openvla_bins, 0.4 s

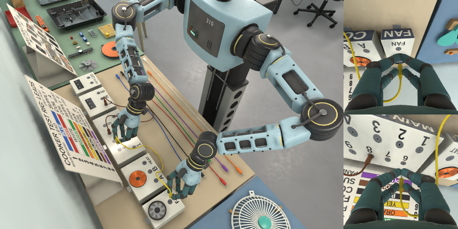R -201 90 914, -44 77 47, 74 60 -30, 0, tips 19 -5 131, 19 7 131, -19 12 131, -19 -11 131. L 16 267 792, -41 79 45, 57 61 -56, 0, tips 18 5 131, 19 -7 131, -19 -12 132, -19 10 132. Base. Camera 912, 4 -60 -80

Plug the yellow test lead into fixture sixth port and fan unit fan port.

128 127 129 128 128 128 0 128 128 128 128 128 128 128 128 128 128 128 128 128 128 128 128 128 128 0 128 128 128 128 128 128 128 128 128 128 128 128 128 128 128
